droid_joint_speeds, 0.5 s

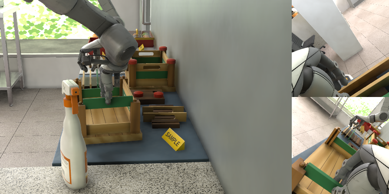R joints 32 77 -65 119 104 -35 -62, 426 -291 941, 0 9 -100, 4 99 9, 2, tips 17 41 134, 25 60 135, 7 59 135, -11 47 60. L joints 74 44 -130 71 -52 69 13, 453 318 876, -7 2 -100, 99 -13 -7, 13, tips 16 -36 134, 26 -65 135, 7 -65 136, -11 -44 71. Torso joints 911. Base. Camera 229 -1400 1336, 26 91 -33, 96 -27 1

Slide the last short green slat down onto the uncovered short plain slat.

[-0.07, -0.15, -0.02, -0.21, 0.03, 0.00, -0.17, 1.00, -0.002, 0.000, 0.002, 0.000, 0.000, 0.000, 0.000, 0.000, 0.000, 0.000, 0.000, 0.000, -0.23, 0.05, 0.23, -0.02, -0.26, 0.01, 0.07, 0.88, 0.000, 0.000, 0.000, 0.000, 0.000, 0.000, 0.000, 0.000, 0.000, 0.000, 0.000, 0.000, 0.002, 0.000, 0.000, 0.000]
